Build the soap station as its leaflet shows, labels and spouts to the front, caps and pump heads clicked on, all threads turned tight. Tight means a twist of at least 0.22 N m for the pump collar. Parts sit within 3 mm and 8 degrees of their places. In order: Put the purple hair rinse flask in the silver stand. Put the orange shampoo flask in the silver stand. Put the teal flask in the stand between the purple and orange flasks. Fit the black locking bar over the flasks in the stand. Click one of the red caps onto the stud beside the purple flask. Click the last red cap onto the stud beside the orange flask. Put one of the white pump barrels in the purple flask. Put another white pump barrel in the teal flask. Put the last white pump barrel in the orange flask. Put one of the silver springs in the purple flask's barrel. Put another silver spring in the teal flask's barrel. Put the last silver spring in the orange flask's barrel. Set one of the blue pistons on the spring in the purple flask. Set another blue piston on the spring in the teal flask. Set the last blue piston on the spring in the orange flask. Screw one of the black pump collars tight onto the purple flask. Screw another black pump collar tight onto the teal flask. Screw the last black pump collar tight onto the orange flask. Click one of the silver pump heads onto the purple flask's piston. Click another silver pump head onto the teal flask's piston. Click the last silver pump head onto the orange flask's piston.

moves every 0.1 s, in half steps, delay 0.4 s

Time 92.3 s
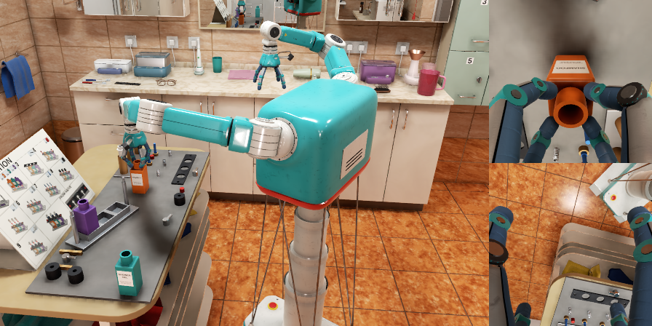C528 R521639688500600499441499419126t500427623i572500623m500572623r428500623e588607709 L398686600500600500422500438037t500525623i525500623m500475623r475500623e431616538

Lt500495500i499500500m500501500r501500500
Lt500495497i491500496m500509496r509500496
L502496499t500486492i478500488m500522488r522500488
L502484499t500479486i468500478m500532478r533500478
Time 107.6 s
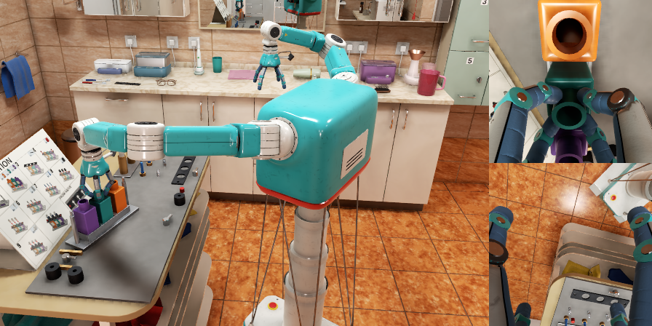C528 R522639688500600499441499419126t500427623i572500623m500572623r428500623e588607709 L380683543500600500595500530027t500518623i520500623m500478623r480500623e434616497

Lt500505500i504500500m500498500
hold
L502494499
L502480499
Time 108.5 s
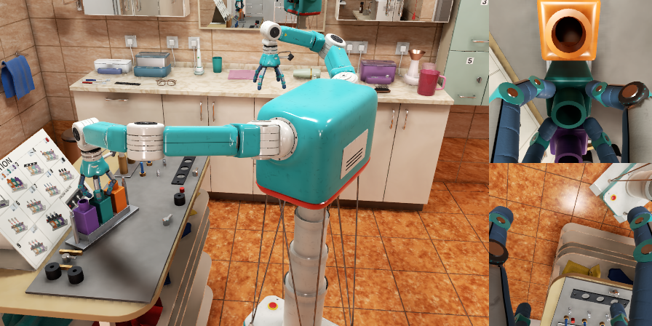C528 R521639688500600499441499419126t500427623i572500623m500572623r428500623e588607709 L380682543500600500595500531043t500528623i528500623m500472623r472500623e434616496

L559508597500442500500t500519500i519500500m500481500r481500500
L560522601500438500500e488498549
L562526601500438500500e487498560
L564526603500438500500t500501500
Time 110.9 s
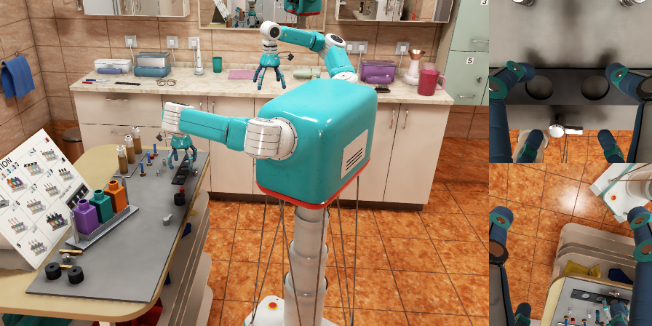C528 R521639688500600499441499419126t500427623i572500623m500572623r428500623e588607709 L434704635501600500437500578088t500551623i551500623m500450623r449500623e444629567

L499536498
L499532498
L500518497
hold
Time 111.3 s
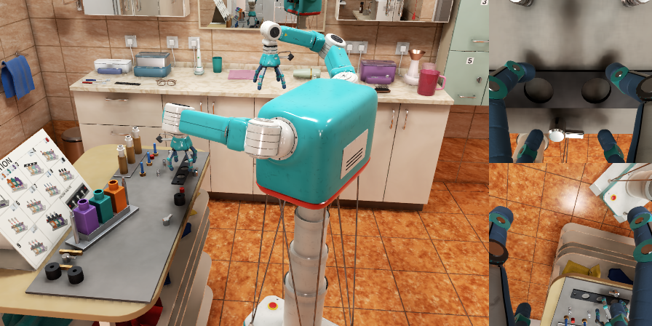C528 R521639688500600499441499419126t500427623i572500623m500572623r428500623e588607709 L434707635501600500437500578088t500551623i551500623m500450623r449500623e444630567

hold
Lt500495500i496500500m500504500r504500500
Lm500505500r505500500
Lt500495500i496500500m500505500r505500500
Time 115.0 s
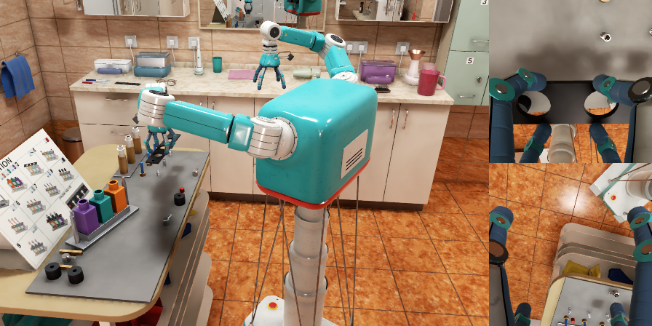C528 R521639688500600498441499419126t500427623i572500623m500572623r428500623e588607709 L418676608500600500445500584060t500537622i538500623m500463623r464500623e432611538

L443486402497510500500
L444486403500510500500
L445486401500510500500
L445486401500512500500
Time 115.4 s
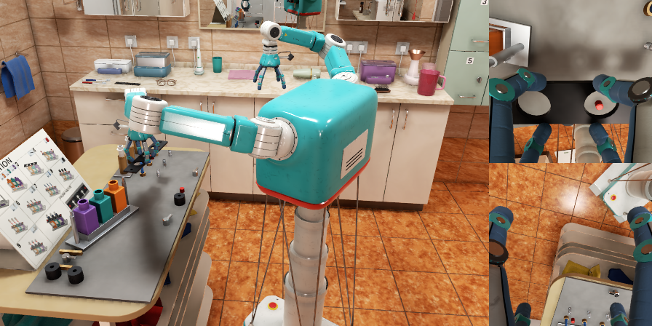C528 R521639688500600499441499419126t500427623i572500623m500572623r428500623e588607709 L405673586500600501453500588060t500537622i538500623m500463623r464500623e431609520

L443486402500512500500
L444486403500510500500
L447490407500510500500
L458504423500508500500
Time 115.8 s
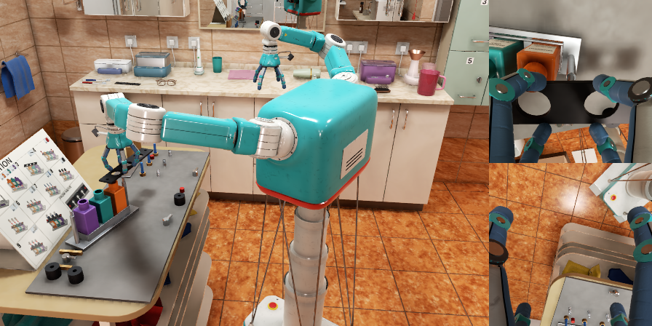C528 R521639688500600499441499419126t500427623i572500623m500572623r428500623e588607709 L393671565500600500460500592060t500537622i538500623m500463623r464500623e433609506

L470520444498506501500
L484528471e500506497
L495530491
L502516499
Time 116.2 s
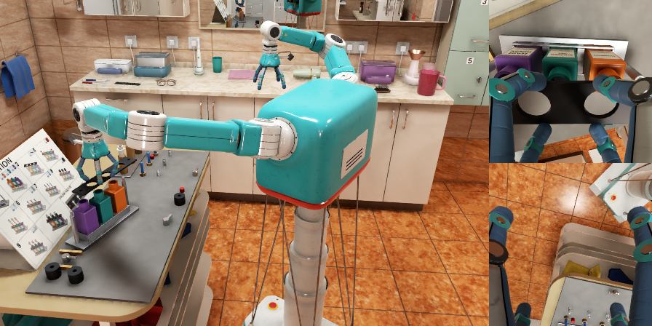C528 R521639688500600499441499419126t500427623i572500623m500572623r428500623e588607709 L381669544500600500468500595060t500537622i538500623m500463623r464500623e435610497

hold
L502496499
hold
hold
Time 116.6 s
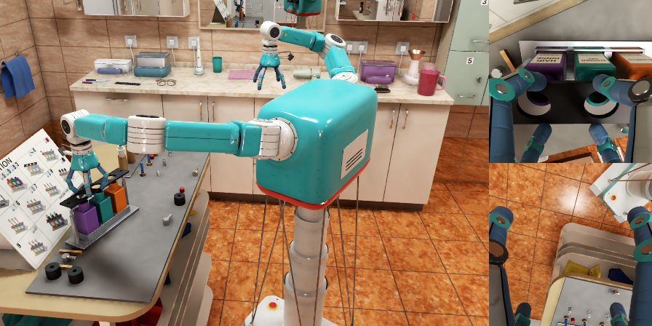C528 R521639688500600499441499419126t500427623i572500623m500572623r428500623e588607709 L376675536500600500470500595060t500537622i538500623m500463623r464500623e435612496

hold
L503500500502502499500
L504504502
L503506500500502500500
L503506500
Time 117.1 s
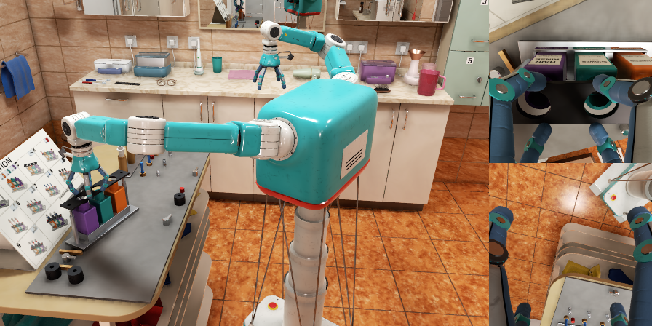C528 R521639688500600499441499419126t500427623i572500623m500572623r428500623e588607709 L376676536500600499470501595060t500537622i538500623m500463623r464500623e435612496

L503508497
L503508497
L502510499
L502510499
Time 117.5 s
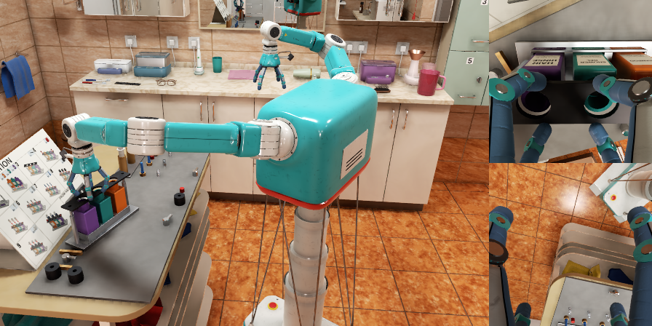C528 R521639688500600499441499419126t500427623i572500623m500572623r428500623e588607709 L376677537500600500472500596060t500537622i538500623m500463623r464500623e435612496

L502504499
hold
hold
L502504499
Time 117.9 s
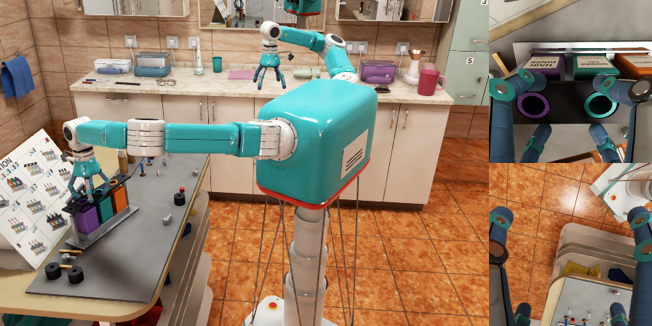C528 R521639688500600499441499419126t500427623i572500623m500572623r428500623e588607709 L377680537500600500471501596060t500537622i538500623m500463623r464500623e434613496

L502512499
L502512499
L502510499t500478492
Lt500485496i475500492m500525492r524500492
Lt500499500i493500499m500506499r505500499
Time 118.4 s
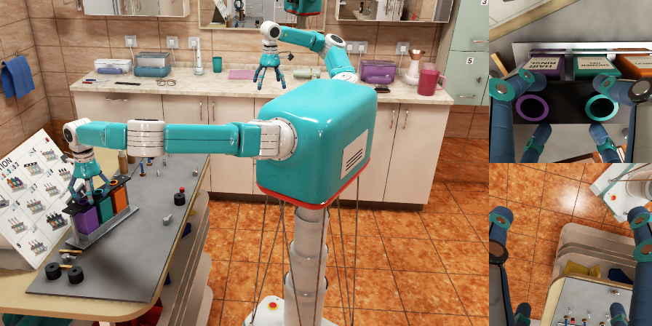C528 R521639688500600499441499419126t500427623i572500623m500572623r428500623e588607709 L377681536500600500471500596060t500537622i538500623m500463623r464500623e434614496

L502498499t500509501i507500501m500492501r491500501
Lt500511501i509500501m500490501r489500501
Lt500512500i510500500m500488500r487500500
Lt500506500i506500500m500493500r494500500
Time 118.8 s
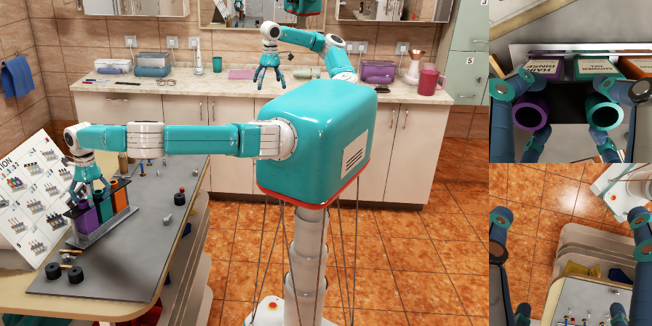C528 R521639688500600499441499419126t500427623i572500623m500572623r428500623e588607709 L377684536500600500471500596060t500537622i538500623m500463623r464500623e434615496

Lt500501500i502500500m500498500
L503494500r501500500
L503480500t500498500i499500500m500501500
L501462502t500499500
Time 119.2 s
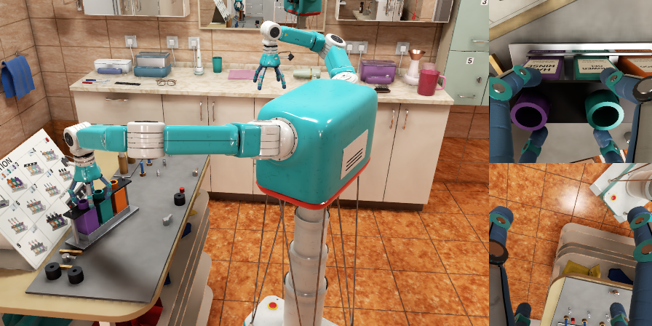C528 R521639688500600499441499419126t500427623i572500623m500572623r428500623e588607709 L377684536500600500471500596078t500546623i545500624m500455624r455500623e434615496

L509442508
L522428521t500496500i496500500m500504500r504500500
L547442544t500488500i488500500m500512500r512500500
L570468567t500488500r512500500
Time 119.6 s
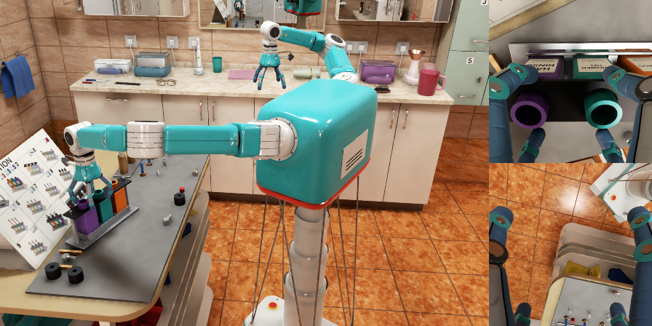C528 R521639688500600499441499419126t500427623i572500623m500572623r428500623e588607709 L377682537500600500471500596081t500547623i547500624m500453624r453500623e434615496

L581494576500500500500t500488500i488500500m500512500r512500500
L583510582t500488500i487500500m500513500r512500500
L583518582t500488500i487500500m500513500r512500500e492496528
L584518584t500496499i496500499m500505499r504500499e491494536
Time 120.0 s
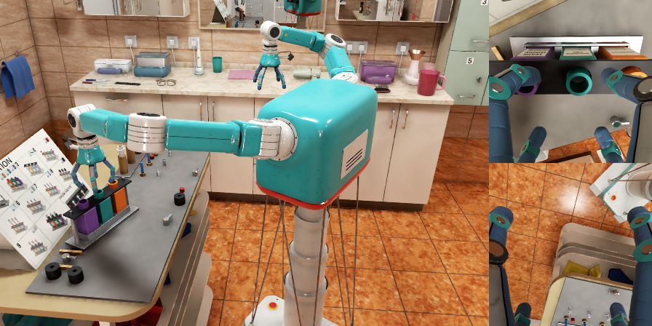C528 R521639688500600499441499419126t500427623i572500623m500572623r428500623e588607709 L382670542500600500472500596073t500543623i544500624m500456624r457500623e436609495

L584518581t500492497i488500496m500512496r512500496e489498543
L583518579t500496500i496500500m500504500r504500500e488502549
L583518579t500495499i492500498m500508498r508500498e489502556
L584520581t500488495i482500492m500518492r517500493
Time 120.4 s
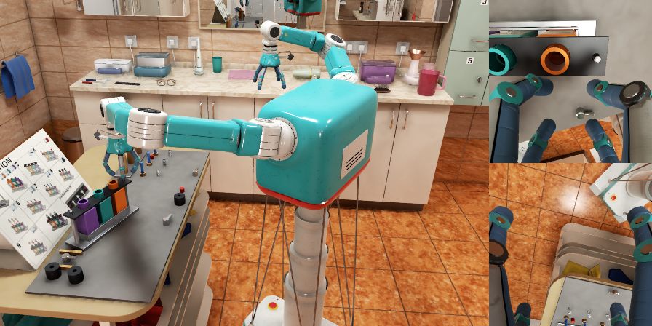C528 R521639688500600499441499419126t500427623i572500623m500572623r428500623e588607709 L399672560500600499472500596043t500527623i529500624m500471624r471500623e435608498

L583526579t500499500i498500500m500502500r501500500
L579536577t500494498i491500497m500509497r508500497
L566560562t500507504i510500505m500490505r491500505
L551582546
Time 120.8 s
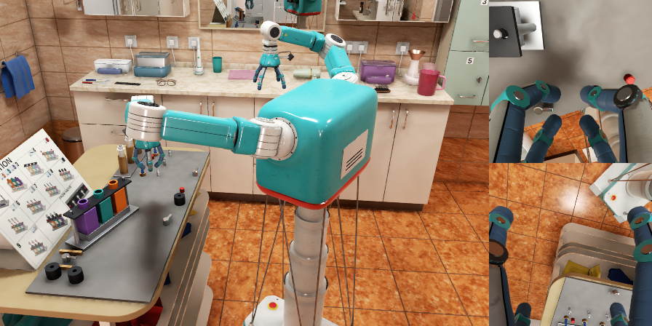C528 R521639688500600499441499419126t500427623i572500623m500572623r428500623e588607709 L417676578500600499472501596029t500521622i521500622m500479622r478500622e432607509

L529588526
L513584510
L503564500
L502542499e499522508
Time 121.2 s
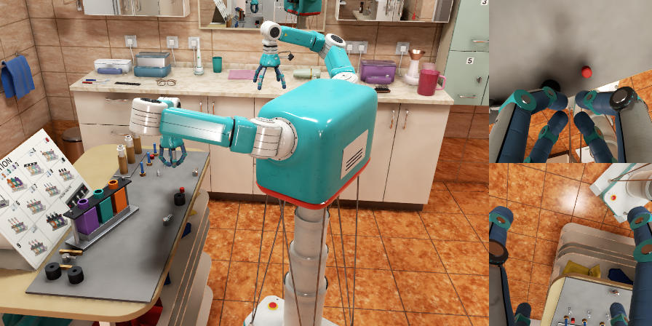C528 R522639688500600499441499419126t500427623i572500623m500572623r428500623e588607709 L434685594500600499472501596015t500516621i513500620m500487620r486500620e430612525

L502520499e500506503
L500504497501500502500
hold
hold
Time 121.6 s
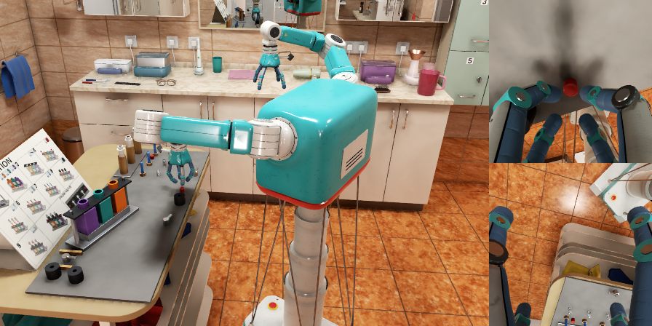C528 R521639688500600499441499419126t500427623i572500623m500572623r428500623e588607709 L437703598501600499471501596029t500522623i521500623m500479623r479500623e430622532

L502506499
L502516499
L502522499
L502520499t500495500i496500500m500504500r505500500
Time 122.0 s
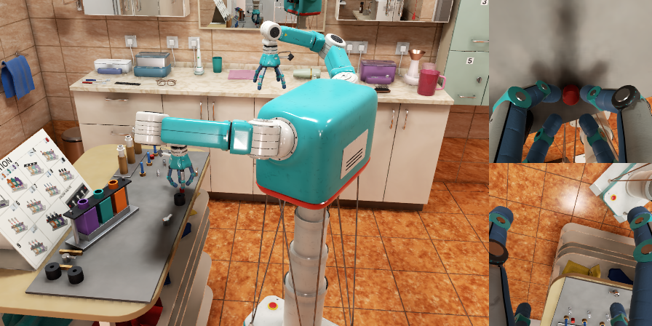C528 R521639688500600499441499419126t500427623i572500623m500572623r428500623e588607709 L437706598500600500471500596030t500522623i521500623m500479623r479500623e430623533

L503512497t500494500i495500500m500505500
Lt500494500i495500500m500505500r506500500
L502498499t500494500i495500500m500505500r506500500
Lt500494500i495500500m500505500r506500500
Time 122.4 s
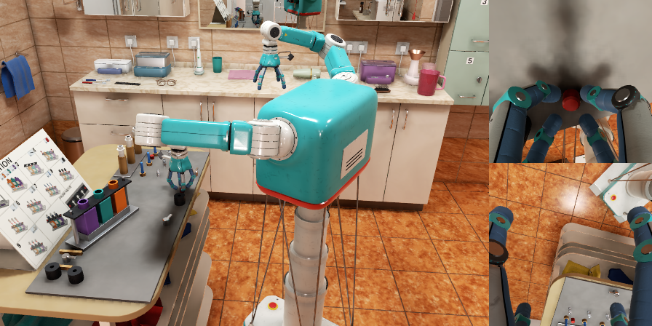C528 R521639688500600499441499419126t500427623i572500623m500572623r428500623e588607709 L437710598500600500471500596030t500522623i521500623m500479623r479500623e430625533

Lt500494500i495500500m500505500r506500500
Lt500499500i494500500m500501500
Lt500495497i494500497m500507497r507500497
Lt500489494i486500492m500515492r515500491
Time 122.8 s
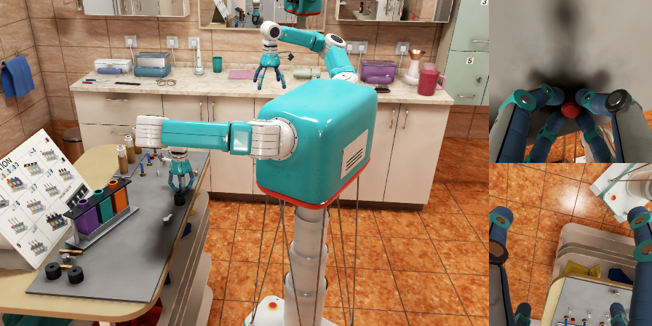C528 R521639688500600499441499419126t500427623i572500623m500572623r428500623e588607709 L438712597500600500471500596018t500515624i517500623m500484623r484500624e430626533

L502496499t500484490i479500486m500523486r523500485
L502482499t500484490i478500485m500523485r523500484
L500460500
L499434498i479500487
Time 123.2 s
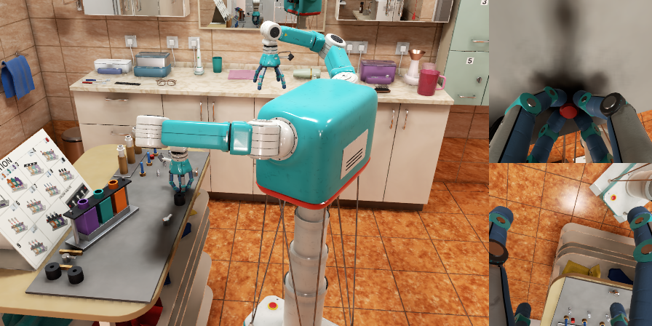C528 R521639688500600499441499419126t500427623i572500623m500572623r428500623e588607709 L438711597500600500471500596014t500513624i514500624m500485624r487500625e430626533

L494414492m500522486r522500486
L478402474
L459404453
L440424433
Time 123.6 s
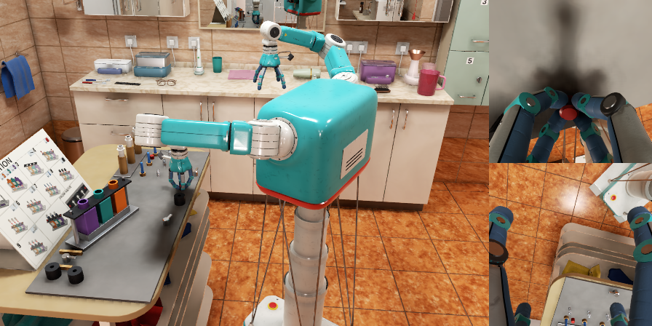C528 R521639688500600499441499419126t500427623i572500623m500572623r428500623e588607709 L438708597500600500471500596011t500511623i512500623m500487623r488500623e430624533

L428450419e508472418
L423466413e511482421
L422472411e513490425
L421474410e515492433
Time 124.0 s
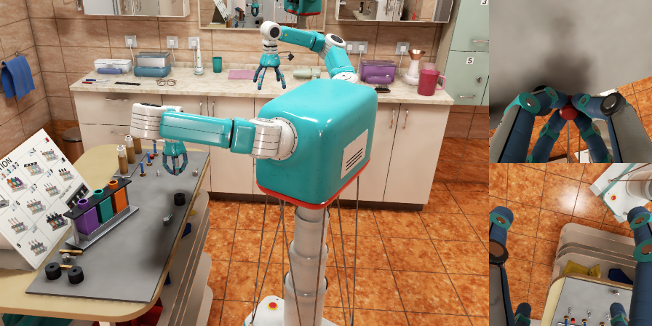C528 R521639688500600499441499419126t500427623i572500623m500572623r428500623e588607709 L432688592500600500471500596011t500511623i513500623m500487623r488500623e430613523

L420474408e517492439
L421472410
L421472410500498500500
L421472410
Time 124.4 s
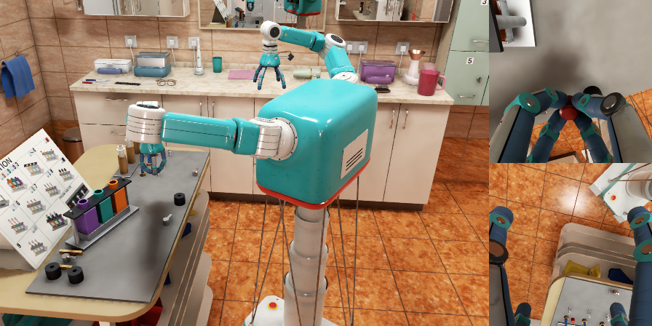C528 R521639688500600499441499419126t500427623i572500623m500572623r428500623e588607709 L416680574500600500472500596011t500511623i513500623m500487623r488500623e432609506

L422474411
L422472411
L422472411498500501500
L421474410
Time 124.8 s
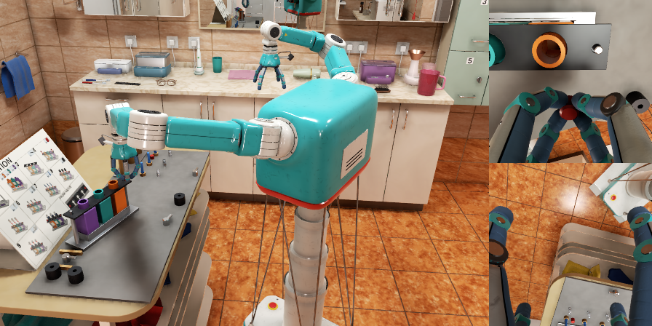C528 R521639688500600499441499419126t500427623i572500623m500572623r428500623e588607709 L399674554500600501471500596011t500511623i513500623m500487623r488500623e436608494

L423480413
L439510429
L457540450
L477548472e491518515
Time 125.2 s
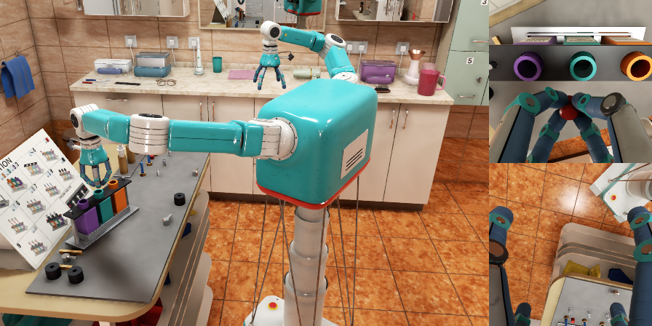C528 R521639688500600499441499419126t500427623i572500623m500572623r428500623e588607709 L381669534500600500471500596011t500511623i513500623m500487623r488500623e438609490

L494538489e494514505
L502518499e496508501
hold
hold
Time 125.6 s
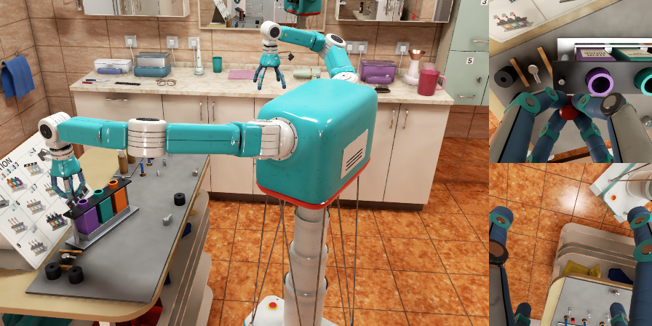C528 R521639688500600499441499419126t500427623i572500623m500572623r428500623e588607709 L368671519500600500471500596011t500511623i513500623m500487623r488500623e435613494

hold
L501500502500500497500
L500504503
L500506503
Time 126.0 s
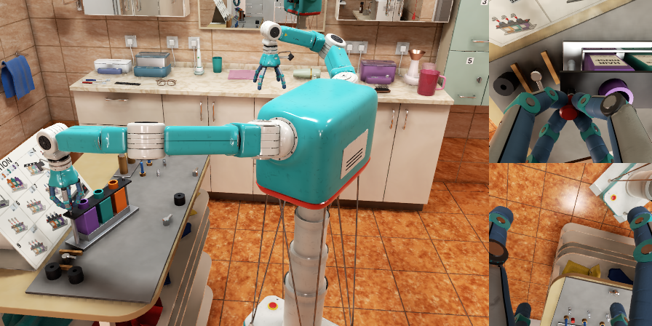C528 R521639688500600499441499419126t500427623i572500623m500572623r428500623e588607709 L367677518500600500471500596011t500511623i512500623m500487623r488500623e434615495

L501508502
L502512499
L502516499
L502510499
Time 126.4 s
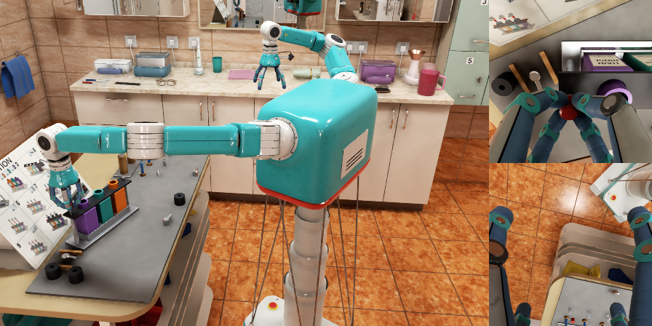C528 R521639688500600499441499419126t500427623i572500623m500572623r428500623e588607709 L366678518501600500471500596011t500511623i512500623m500487623r488500623e434616496

hold
hold
L502504499t500483489i476500484m500526483r526500482
L502510499t500478485i470500477m500531476r531500475
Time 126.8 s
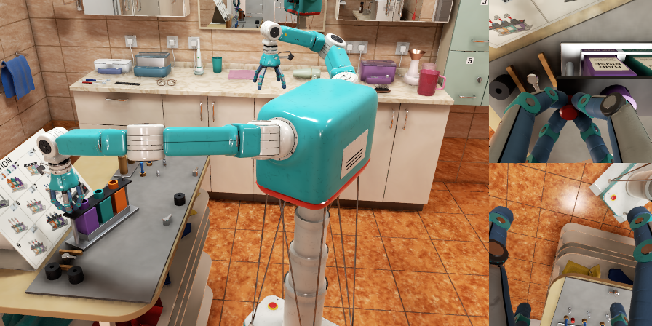C528 R522639688500600499441499419126t500427623i572500623m500572623r428500623e588607709 L366681518501600500471500596011t500511623i512500623m500487623r488500623e434617496

L500512500m500532475r532500474
L502512499
L502514499t500478485
hold
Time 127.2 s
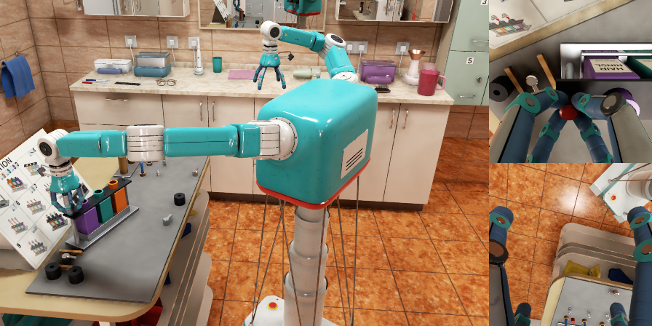C528 R521639688500600499441499419126t500427623i572500623m500572623r428500623e588607709 L366682518501600500471500596010t500511623i512500622m500487623r488500623e434618496

L500512500
hold
hold
L500506500
L500500500
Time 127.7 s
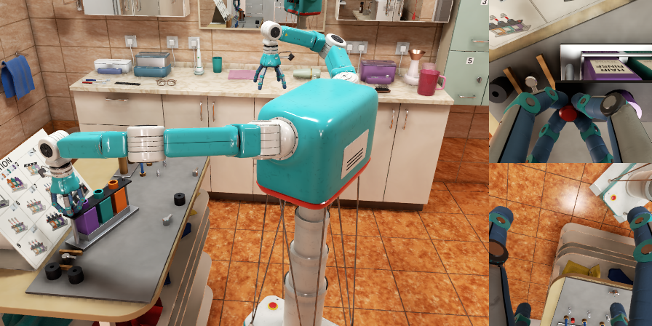C528 R522639688500600499441499419126t500427623i572500623m500572623r428500623e588607709 L367683518501600500470500596010t500510622i512500622m500487622r489500622e434618496

L500496500
L500492500
hold
hold
Lt500483489i476499484m500525483r525499483
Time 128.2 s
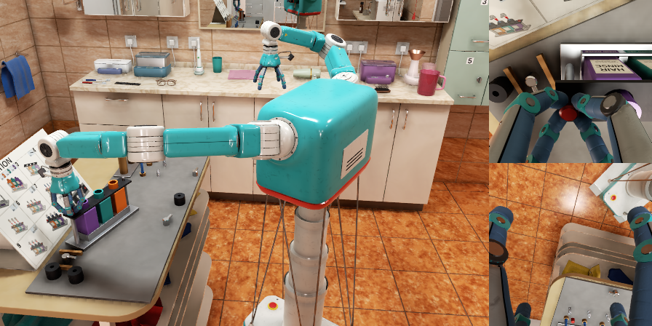C528 R522639688500600499441499419126t500427623i572500623m500572623r428500623e588607709 L367683518501600500471500596010t500510623i512500622m500487622r489500622e434618496

Lt500494497i491500496m500509496r509500496
Lt500501500i501500500m500499500r499500500
Lt500502500i502500500m500498500r498500500
Lt500503499i503500499m500498499r498500499
Lt500504499i503500499m500497499r497500499
Lt500508500i507500500m500493499r493500499
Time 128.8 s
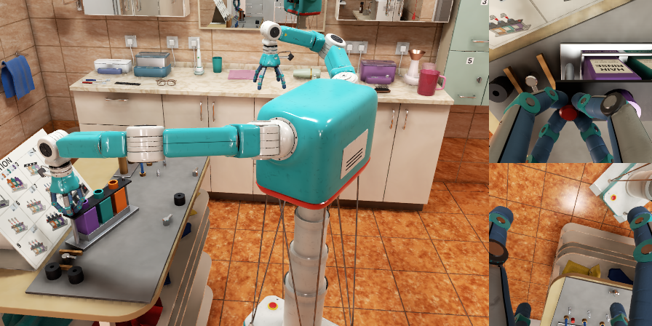C528 R521639688500600499441499419126t500427623i572500623m500572623r428500623e588607709 L366682518501600500471500596012t500511623i513500623m500486623r488500623e434618496

Li505500501m500493500r493500500
Li504500501m500496501r495500501
Lm500500501
L502494499
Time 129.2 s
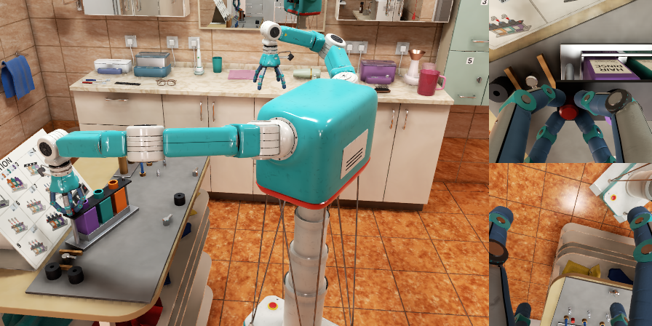C528 R521639688500600499441499419126t500427623i572500623m500572623r428500623e588607709 L366682519501600500471500596019t500515622i516500622m500483623r484500623e434618496

L502482499
L502466499
L502444499502500499500
L502426499
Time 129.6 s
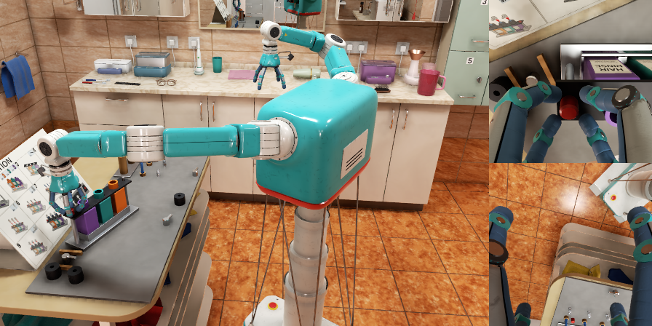C528 R521639688500600499441499419126t500427623i572500623m500572623r428500623e588607709 L366682519501600500471500596030t500521623i521500623m500478623r479500623e434618496

L503418500
L503420500
L502438499
L500456500
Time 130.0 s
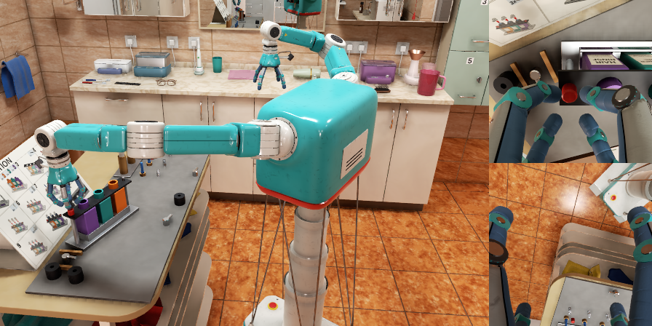C528 R521639688500600499441499419126t500427623i572500623m500572623r428500623e588607709 L366673518502600501471500596029t500521623i521500623m500479623r478500623e434615496

L500478500
hold
L502498499
hold
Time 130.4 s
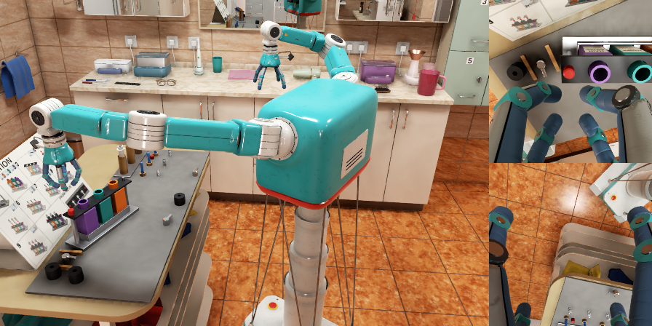C528 R522639688500600499441499419126t500427623i572500623m500572623r428500623e588607709 L366659518502600501471500596029t500521623i521500623m500479623r478500623e435609497

hold
B500500493
B500500482
B499500467
L504496502 B499499455
R506498501 L503496503 B499497446
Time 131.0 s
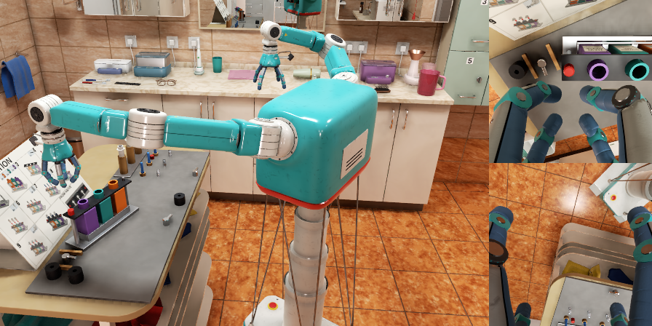C528 R521639688500600499441499419126t500427623i572500623m500572623r428500623e588607709 L366657518502600501471500596029t500521623i521500623m500479623r478500623e435608498

B499496438
L500498503 B499495431
B499492427
B499490426
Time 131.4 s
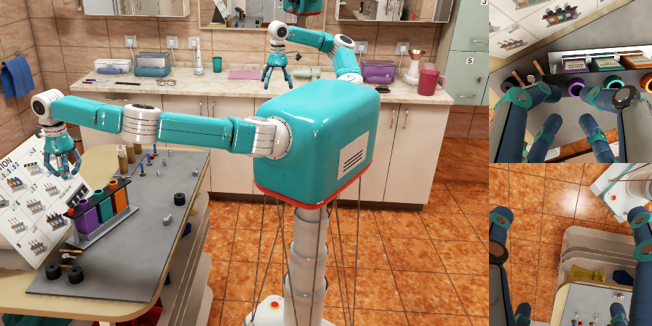C528 R531639690500600499434499425126t500427623i572500623m500572623r428500623e600607705 L362657534502600501479500598029t500521623i521500623m500479623r478500623e428609508

L500498500 B499488426
B499485430
B499483436
R502496499 B499480445
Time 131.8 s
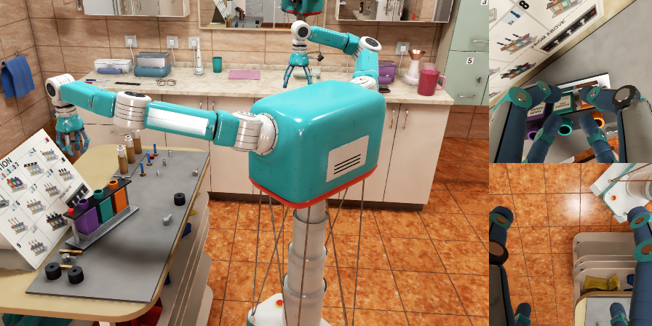C528 R554639691499600499421499439126t500427623i572500623m500572623r428500623e624607692 L358657572502600500499500600029t500521623i521500623m500479623r478500623e417609533

B499478456
L499498496 B499476468
B499474482
R499498498 L498498494 B499473492
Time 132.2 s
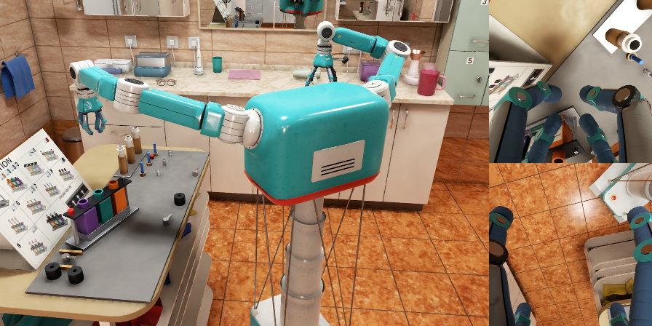C528 R578639687499600499410499457126t500427623i572500623m500572623r428500623e647607674 L361657614502600500520500598029t500521623i521500623m500479623r478500623e410609563

R499496496 B505472498
B519472501
L502498506 B534473514
B544474520
